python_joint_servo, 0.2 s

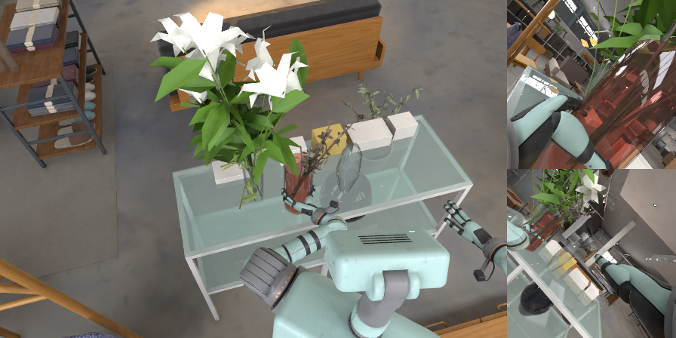R joints 73 81 -78 122 -139 13 -139, 490 -142 1007, 30 36 -88, 57 67 47, 25, tips 47 87 62, 23 121 82, 4 128 86. L joints 21 21 -29 87 64 136 -52, 485 367 885, 79 62 0, 62 -79 -1, 81, tips 12 17 100, 17 -92 102, 3 -89 105. Torso joints 256. Camera -234 37 2037, 50 36 -79, 51 -86 -6
right.servo_j([1.270, 1.417, -1.357, 2.137, -2.431, 0.223, -2.418])
right.gripper.move(0.025)
right.move_thumb(0.047, 0.087, 0.062)
right.move_index(0.023, 0.121, 0.082)
right.move_middle(0.004, 0.128, 0.086)
left.servo_j([0.374, 0.359, -0.503, 1.520, 1.109, 2.381, -0.901])
left.gripper.move(0.081)
left.move_thumb(0.012, 0.017, 0.100)
left.move_index(0.017, -0.092, 0.102)
left.move_middle(0.003, -0.089, 0.105)
torso.move(0.256)

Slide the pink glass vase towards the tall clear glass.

right.servo_j([1.269, 1.417, -1.355, 2.138, -2.432, 0.225, -2.418])
left.servo_j([0.367, 0.373, -0.502, 1.530, 1.124, 2.378, -0.893])
left.gripper.move(0.080)
left.move_thumb(0.012, 0.010, 0.102)
left.move_index(0.017, -0.079, 0.106)
left.move_middle(0.003, -0.076, 0.106)
